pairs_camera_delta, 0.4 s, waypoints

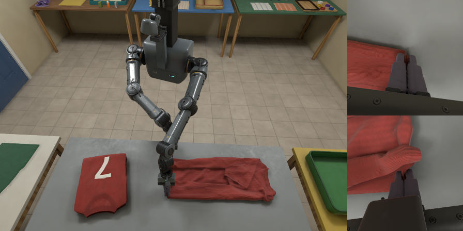R -20 279 1237, 3 97 25, -100 2 5, 5. L -37 449 1109, 2 94 33, -100 0 6, 6. Base. Camera 1937, 0 -65 -76

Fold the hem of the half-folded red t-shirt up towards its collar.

R: position x=-1 y=-1 z=+1 rotation rx=+0.1 ry=+0.0 rz=+0.0 grip=-1 | L: position x=-1 y=+2 z=+6 rotation rx=+0.2 ry=+0.0 rz=+0.2 grip=-2 | base forward=+0 left=+0 turn_left=+0.0
